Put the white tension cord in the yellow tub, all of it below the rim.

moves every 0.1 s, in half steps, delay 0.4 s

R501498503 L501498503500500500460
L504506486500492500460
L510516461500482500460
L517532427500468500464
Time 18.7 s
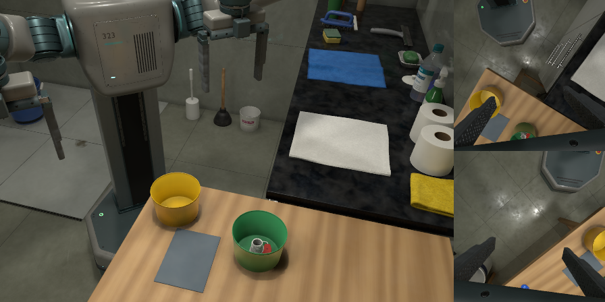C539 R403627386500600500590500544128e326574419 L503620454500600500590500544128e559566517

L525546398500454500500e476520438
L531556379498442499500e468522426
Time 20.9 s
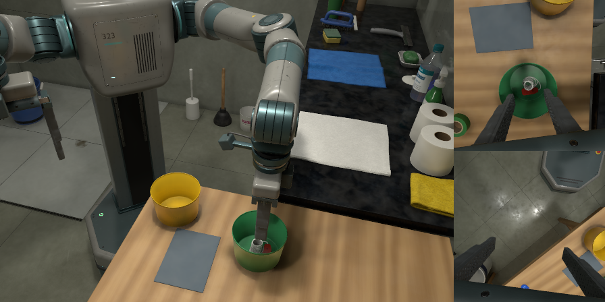C539 R403627386500600500590500544128e326574419 L520665384500600500518500598056e528596469

L501496507
hold
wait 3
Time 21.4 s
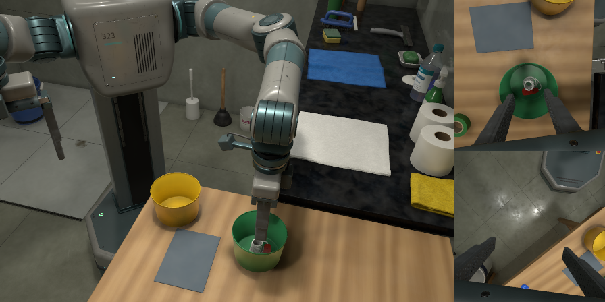C539 R403627386500600500590500544128e326574419 L520666384500600500518500598056e528596469

L496502505500486500504
L491510505500474500500
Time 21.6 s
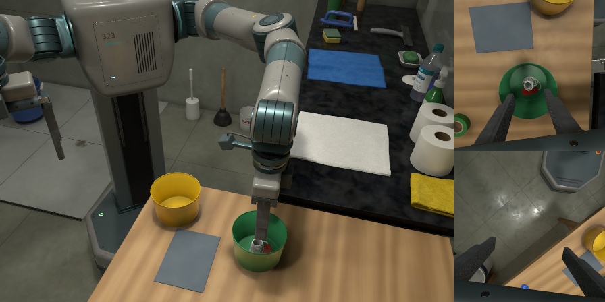C539 R403627386500600500590500544128e326574419 L520665384500600500518500598056e528596470

L487534505500466500500
L487562505499466502500
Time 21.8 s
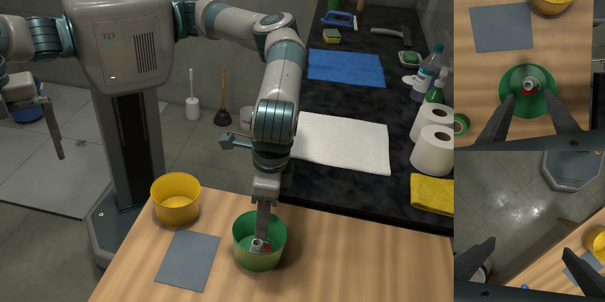C539 R403627386500600500590500544128e326574419 L520665384500600500518500598056e529596470

L490588504499474502500e499544491
L496602505
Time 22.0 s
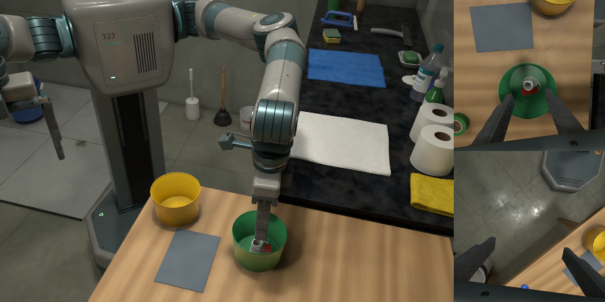C539 R403627386500600500590500544128e326574419 L520666384500600500515500599060e529596470

L498594504
L498578504
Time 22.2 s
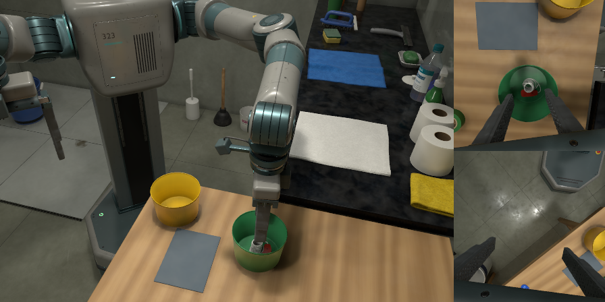C539 R403627386500600500590500544128e326574419 L519668384500600500506500600060e529596470

L500554504
L500536504
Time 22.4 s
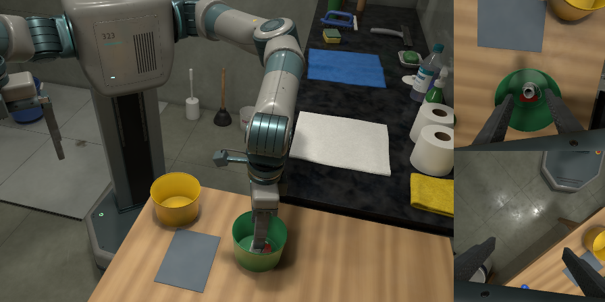C539 R403627386500600500590500544128e326574419 L518675385500600500498500600060e529599469

L500520504
hold
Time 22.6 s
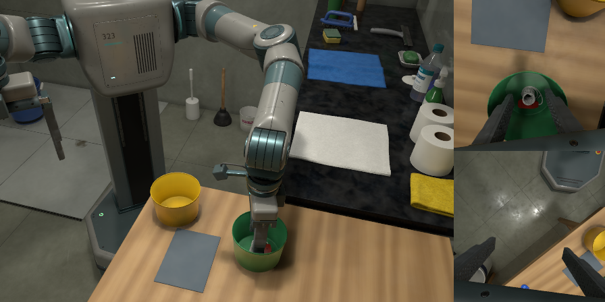C539 R403627386500600500590500544128e326574419 L518683385500600500497500600060e529603469

hold
hold
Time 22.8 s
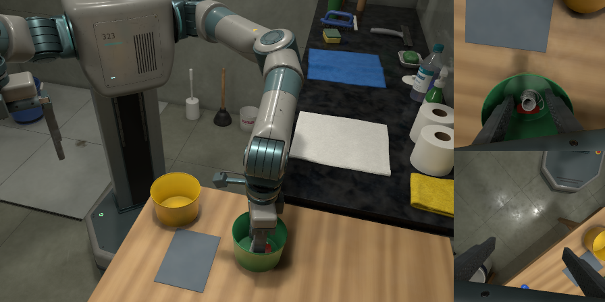C539 R403627386500600500590500544128e326574419 L518687385500600500497500600060e530605469

R501498503 L501500503
L501498503
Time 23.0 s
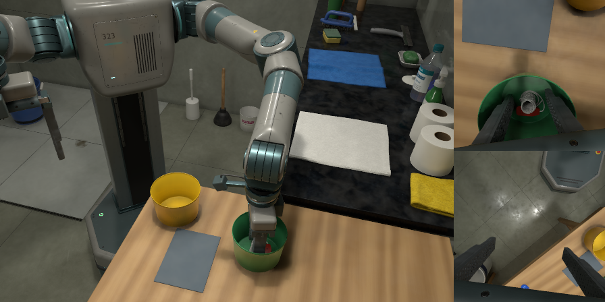C539 R403627386500600500590500544128e326574419 L518688385500600500497500600060e530607469

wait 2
L500498504500500500460
L500498504500500500460
L500498504500500500460
L500498504500500500490
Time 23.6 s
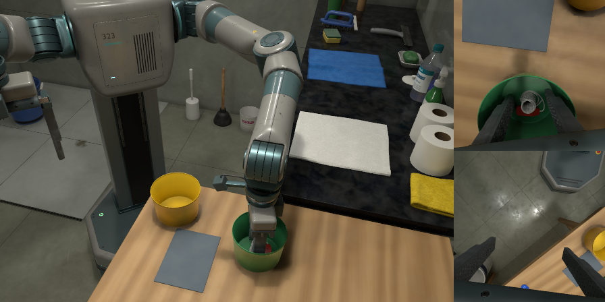C539 R403627386500600500590500544128e326574419 L518688385500600500497500600060e530607468

L499498502500500500494
L499498502500500500495
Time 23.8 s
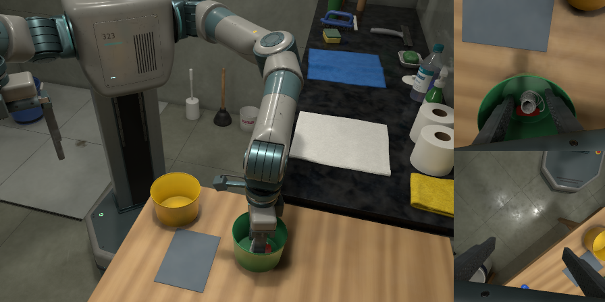C539 R403627386500600500590500544128e326574419 L518688385500600500497500600051e530607469

hold
L500498504
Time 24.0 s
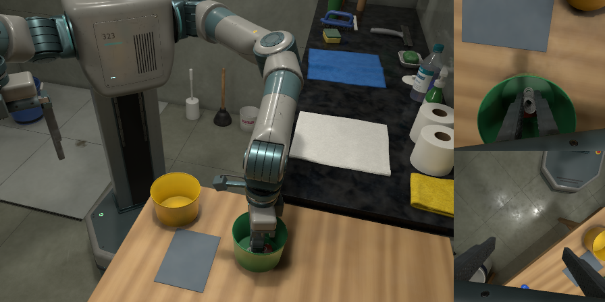C539 R403627386500600500590500544128e326574419 L518688385500600500497500600012e530607469

hold
L500498504498500499490
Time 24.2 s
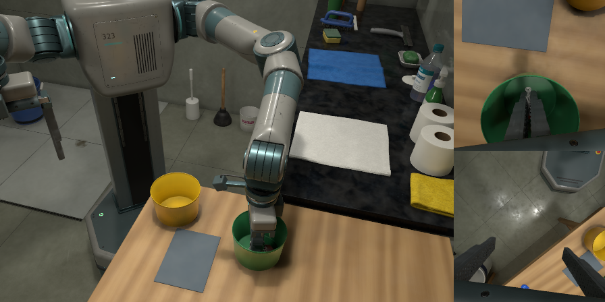C539 R403627386500600500590500544128e326574419 L518688385500600500497500600006e530607469

hold
hold
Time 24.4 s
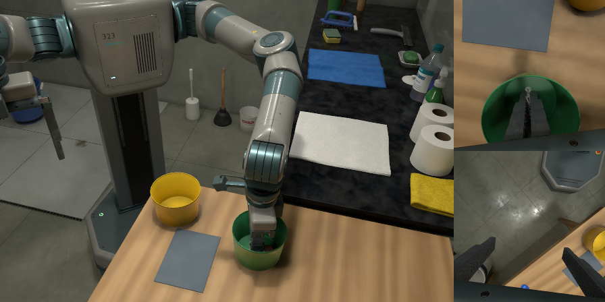C539 R403627386500600500590500544128e326574419 L518688385500600500497500600006e529607468

L501484503
L501462503
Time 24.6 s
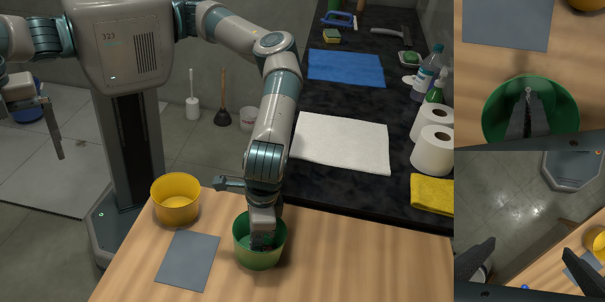C539 R403627386500600500590500544128e326574419 L518688385500600500497500600006e530607468

L501430503
L500398504
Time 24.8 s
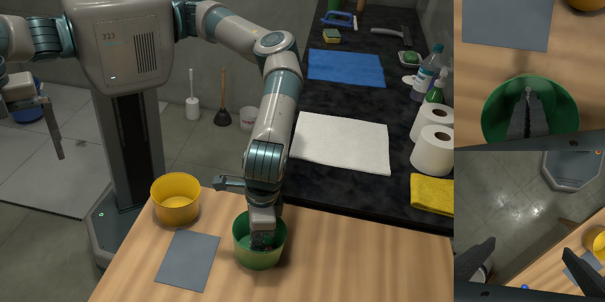C539 R403627386500600500590500544128e326574419 L518688385500600500497500600004e530606469

L500374504
L500362504
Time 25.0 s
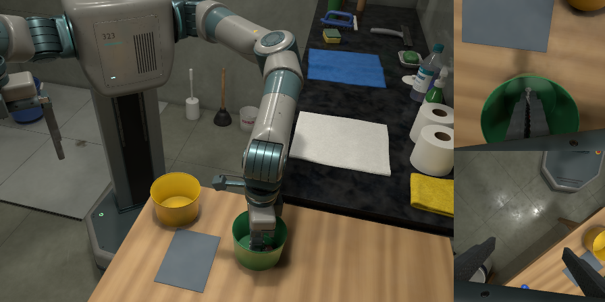C539 R403627386500600500590500544128e326574419 L518688385500600500497500600004e530606469

L500358504
L498356504
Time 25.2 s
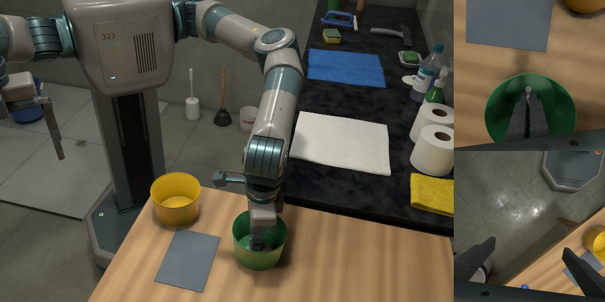C539 R403627386500600500590500544128e326574419 L518685385500600500497500600004e530604469

L500356504
L500356504498500499500
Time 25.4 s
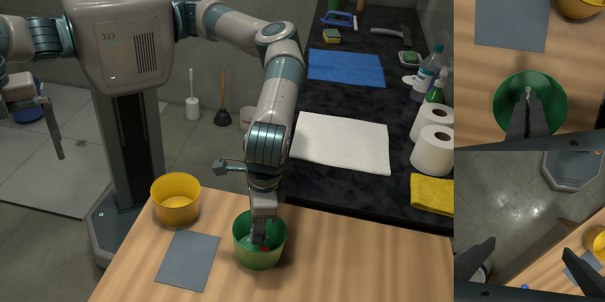C539 R403627386500600500590500544128e326574419 L518676385500600499497501600004e530600470

L500362504
L500378504
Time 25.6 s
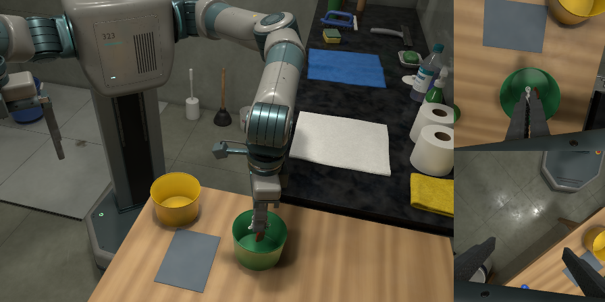C539 R403627386500600500590500544128e326574419 L518665385500600499497501600004e529594470

L500406504
L500442504
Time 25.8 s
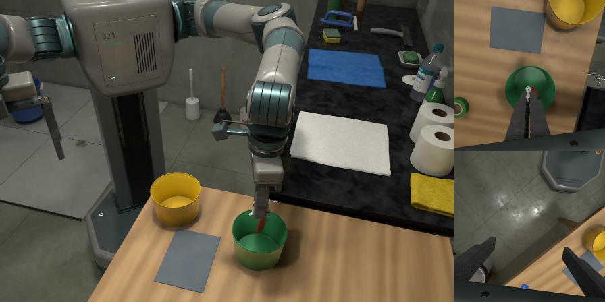C539 R403627386500600500590500544128e326574419 L518654385500600499497501600004e527589470

hold
hold
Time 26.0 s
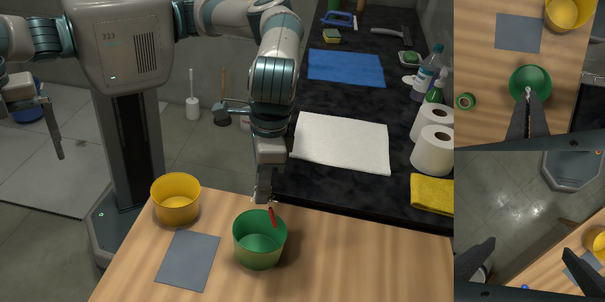C539 R403627386500600500590500544128e326574419 L518643384500600499497501600004e524585471

hold
hold
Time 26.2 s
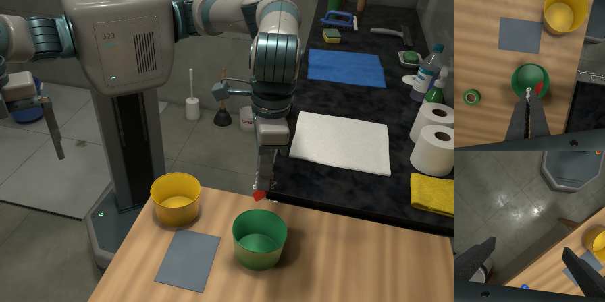C539 R403627386500600500590500544128e326574419 L518635384500600499497501600004e521581470

hold
hold
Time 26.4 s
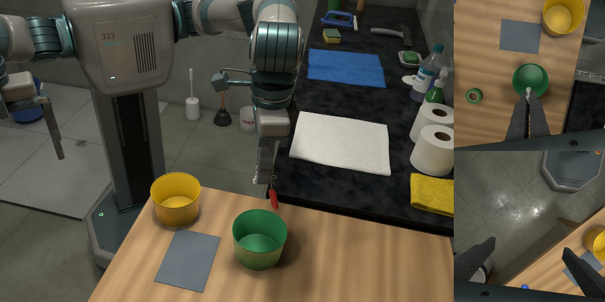C539 R403627386500600500590500544128e326574419 L517632384500600499497501600004e519580470

hold
L500500506
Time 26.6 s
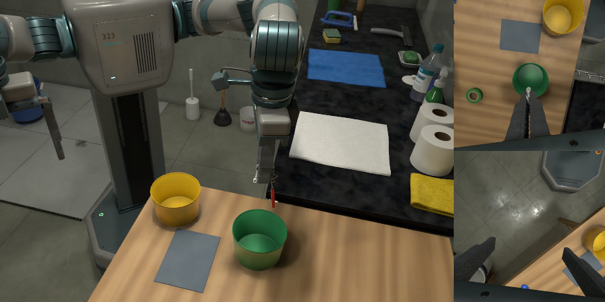C539 R403627386500600500590500544128e326574419 L518632384500600499497501600004e519580470

hold
hold
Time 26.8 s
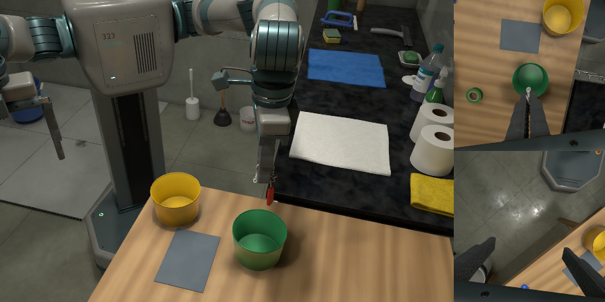C539 R403627386500600500590500544128e326574419 L518632385500600499497501600004e519580470

hold
hold
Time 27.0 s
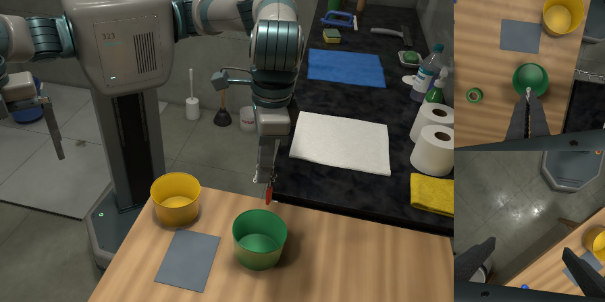C539 R403627386500600500590500544128e326574419 L518632384500600499497501600004e519580470

hold
hold
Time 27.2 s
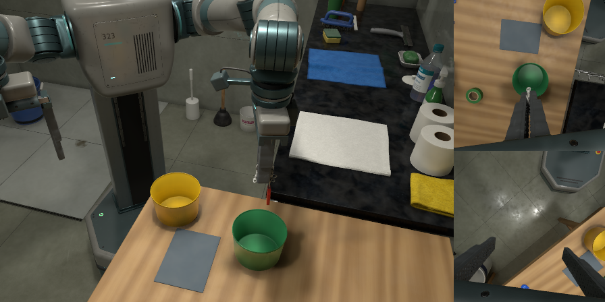C539 R403627386500600500590500544128e326574419 L517632385500600499497501600004e519580470

hold
hold
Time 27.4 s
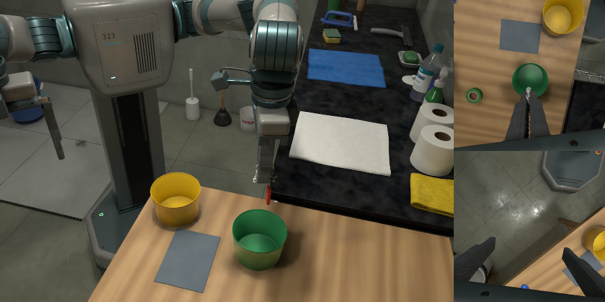C539 R403627386500600500590500544128e326574419 L517632385500600499497501600004e519580470

hold
hold
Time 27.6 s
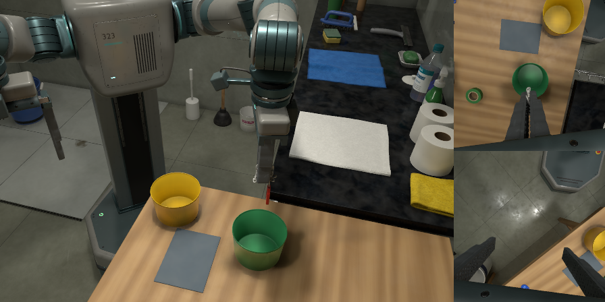C539 R403627386500600500590500544128e326574419 L517632385500600499497501600004e519580470

hold
hold
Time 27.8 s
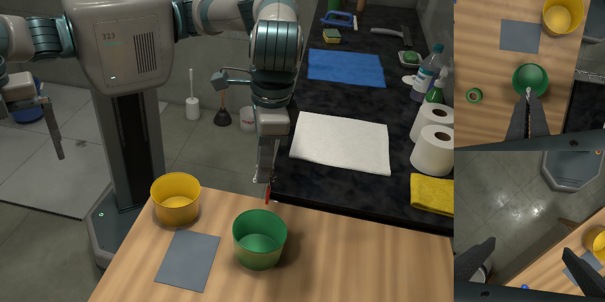C539 R403627386500600500590500544128e326574419 L517632385500600499497501600004e519580470

hold
hold
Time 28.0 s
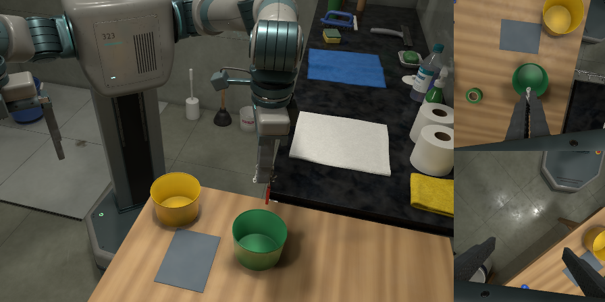C539 R403627386500600500590500544128e326574419 L517632385500600499497501600004e519580470

hold
hold
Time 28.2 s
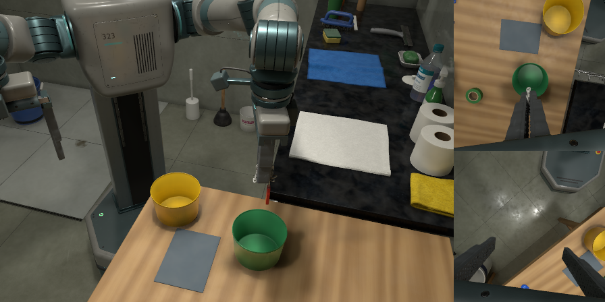C539 R403627386500600500590500544128e326574419 L517632385500600499497501600004e519580470

hold
hold
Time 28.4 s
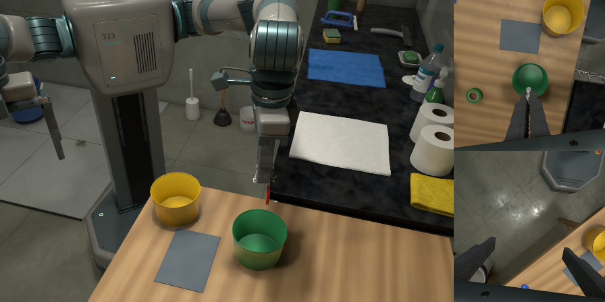C539 R403627386500600500590500544128e326574419 L517632385500600499497501600004e519580470

L488500514
L471504523e517488516
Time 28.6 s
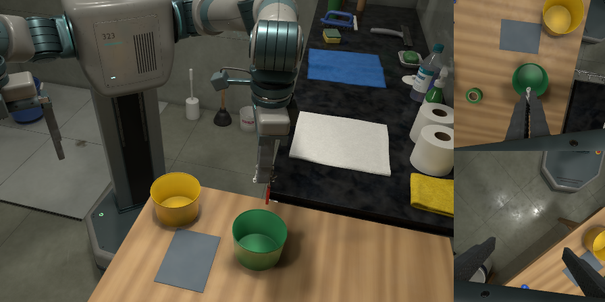C539 R403627386500600500590500544128e326574419 L517632385500600499497501600004e519580470

L448510537e531480526
L427516550
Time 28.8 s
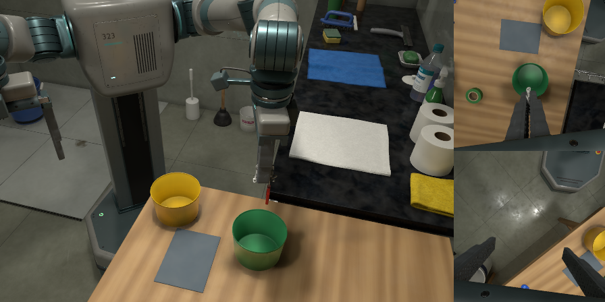C539 R403627386500600500590500544128e326574419 L517632385500600499497501600004e519580470

L408520561
L394522569
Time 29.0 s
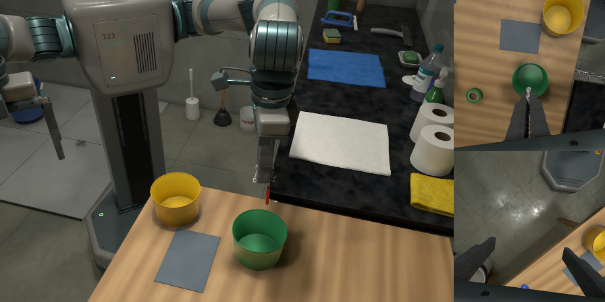C539 R403627386500600500590500544128e326574419 L517632385500600499497501600004e520580470

L384526576
L379526578
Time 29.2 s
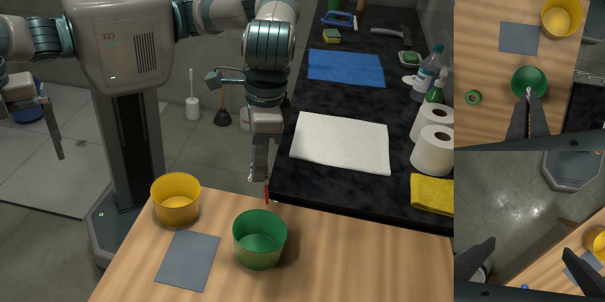C539 R403627386500600500590500544128e326574419 L514633387501600499497502600004e522578472

L378526580503500503500e499482508
L379526578
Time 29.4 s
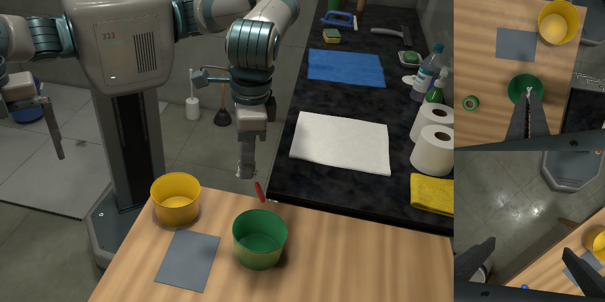C539 R403627386500600500590500544128e326574419 L508634391501600498497502600004e525575475

L388524573
L397522566
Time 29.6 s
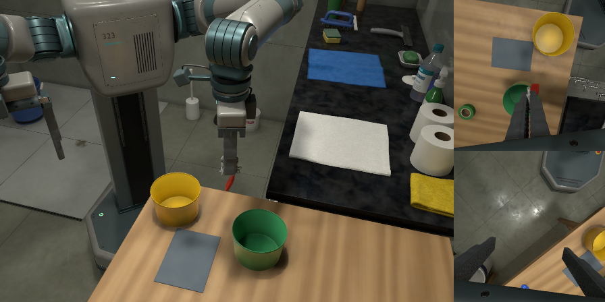C539 R403627386500600500590500544128e326574419 L499636396501600498497502600004e528574477

L414518555
L434514544
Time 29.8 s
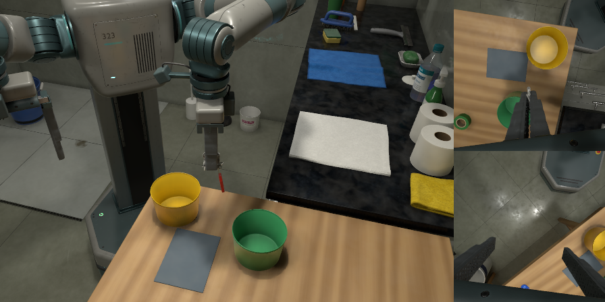C539 R403627386500600500590500544128e326574419 L490638401501600498497502600004e528572479

L460508529
hold
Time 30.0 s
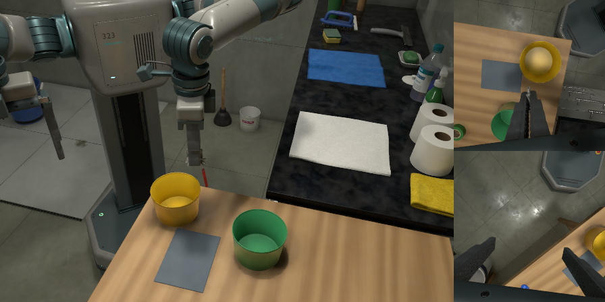C539 R403627386500600500590500544128e326574419 L481640407501600499497501600004e527570479

hold
L498498506
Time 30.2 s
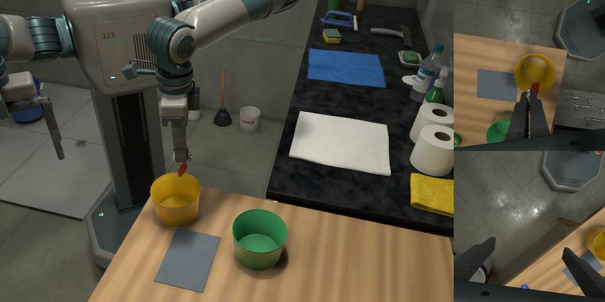C539 R403627386500600500590500544128e326574419 L474642411501600499497501600004e526569479

hold
hold
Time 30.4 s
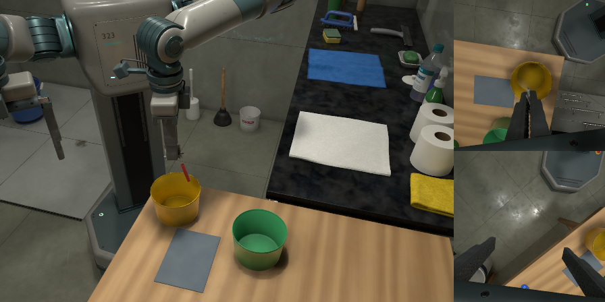C539 R403627386500600500590500544128e326574419 L470643414500600499497501600004e525569479

hold
hold
